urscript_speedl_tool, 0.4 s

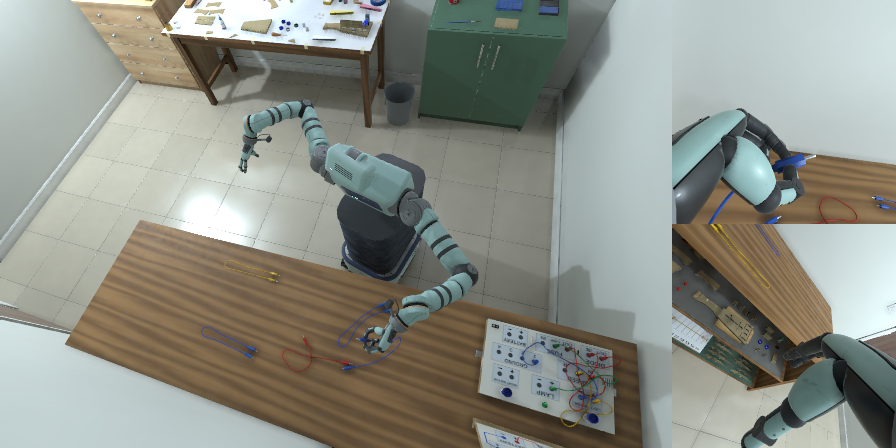R -563 1255 1000, -12 99 9, -56 1 -83, 81, tips 13 -10 103, 18 89 104, 3 90 105. L -59 1164 174, -88 46 6, 7 0 100, 3, tips 14 -26 91, 16 -44 93, 5 -38 52. Base. Camera 1446, -11 88 46, 99 13 0

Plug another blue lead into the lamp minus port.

speedl(in_tool([0.000, -0.001, 0.000, 0.00, 0.00, 0.00]), a=5) # right
rq_move(0) # right
set_thumb([0.000, 0.000, 0.000]) # right
set_index([0.000, 0.000, 0.000]) # right
set_middle([0.000, 0.000, 0.000]) # right
speedl(in_tool([0.000, 0.001, -0.001, 0.00, 0.00, 0.00]), a=5) # left
rq_move(255) # left
set_thumb([0.000, 0.000, 0.000]) # left
set_index([0.000, 0.000, 0.000]) # left
set_middle([0.000, 0.000, 0.000]) # left
set_base([0.000, 0.000, -0.002])
